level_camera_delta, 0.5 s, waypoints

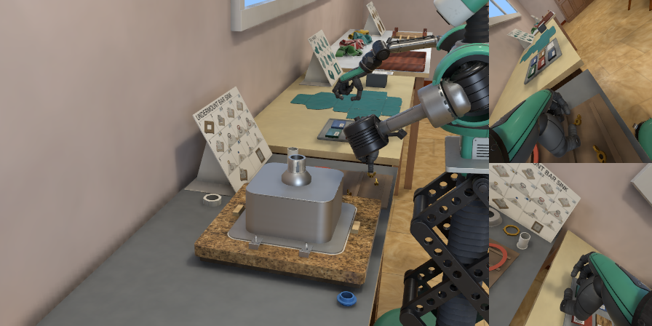R 384 529 2030, -1 100 -1, -91 0 41, 13, tips 17 27 107, 17 67 108, 6 43 74, -10 40 66, -21 39 59. L 440 722 1810, -1 100 0, -22 0 -98, 10, tips 18 -29 106, 18 -65 108, 6 -43 74, -10 -40 66, -22 -39 60. Base. Camera 1513, 0 36 93, 100 0 0

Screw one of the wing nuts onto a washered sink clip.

R500500500500500500501t500500500i500500500m500500500r500500500l500500500 L501529500500502500501t500500500i500500500m500500499r500500500l500501499
